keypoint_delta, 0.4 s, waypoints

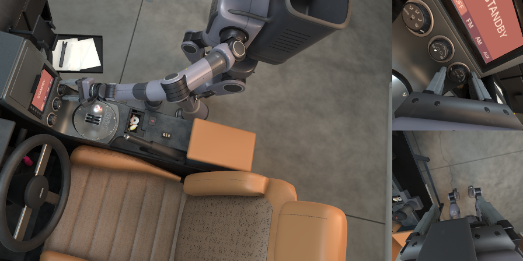R 115 1295 964, 0 100 0, 19 0 98, 94. L -197 1483 578, -90 41 14, -18 -64 75, 54. Camera 2355, 21 94 28, 98 -22 0

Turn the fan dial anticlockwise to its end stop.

R500500500 L506467512495522489535540461
